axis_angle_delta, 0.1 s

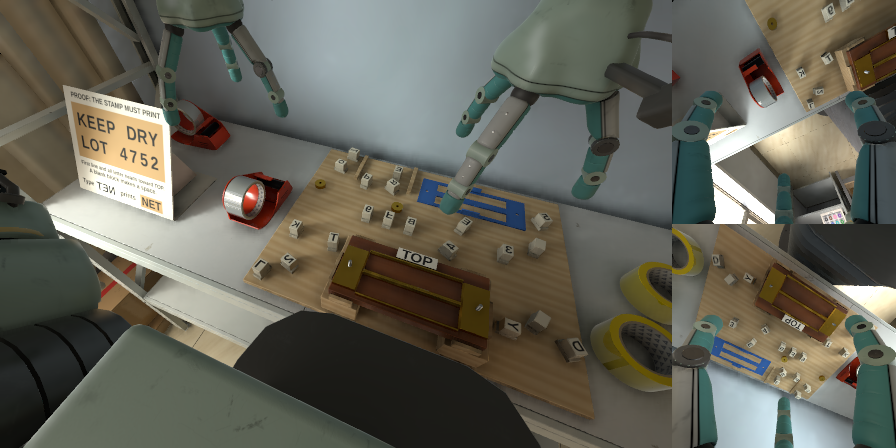R 383 -35 1193, -1 -1 -100, 0 100 -1, 142, tips 0 -82 147, 71 41 147, -71 41 147. L 405 327 1193, 0 -1 -100, 0 -100 1, 142, tips 0 82 147, 71 -41 147, -71 -41 147. Base. Head 22 50. Camera 101 43 1381, 59 23 -78, 37 -93 1

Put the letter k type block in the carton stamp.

right position: -0.3 -1.0 0.1; rotation: 0.95 -0.29 -0.05 0.6
left position: -0.3 -1.0 0.4; rotation: 0.97 -0.19 -0.14 0.6
base: 0.1 0.4 0.1
